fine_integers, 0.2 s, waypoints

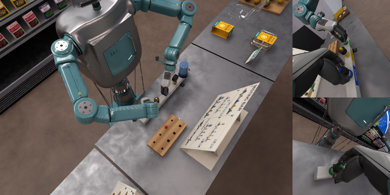R 389 -119 92, 0 0 -100, -79 61 0, 37, tips 15 21 125, 21 72 125, 5 73 125. L 387 59 92, -1 1 -100, -43 90 1, 38, tips 15 -20 125, 21 -73 126, 4 -73 126. Base. Camera 775 -449 1049, -39 35 -85, 76 64 -9
38918,-11858,9236,13842,-28197,-23,3689,1533,2076,12468,2093,7243,12515,462,7286,12520,38679,5889,9164,6858,-30584,-114,3777,1475,-2017,12478,2143,-7318,12604,384,-7269,12562,0,0,0

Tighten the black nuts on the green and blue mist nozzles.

38882,-11885,9235,19174,-24877,-22,3680,1527,2089,12468,2093,7292,12516,459,7293,12516,38927,5859,9179,13035,-28625,-64,3794,1461,-2031,12478,2145,-7360,12604,389,-7237,12559,0,0,0
